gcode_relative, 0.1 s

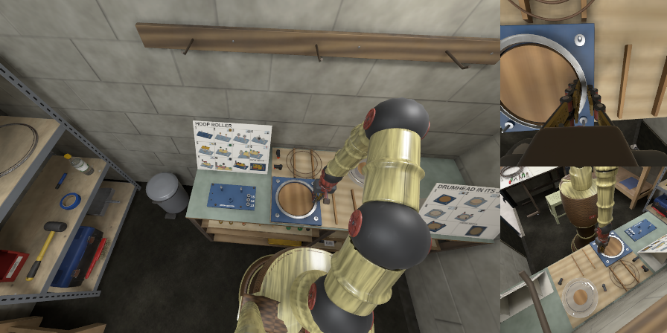R 487 -74 806, 1 -5 -100, 10 -99 5, 14. Base. Camera 45 203 1810, 49 9 -87, 17 -98 0

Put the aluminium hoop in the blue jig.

G91 G1 X-0.6 Y-0.2 Z-1.1 A0.0 B0.0 C0.0 S0.1
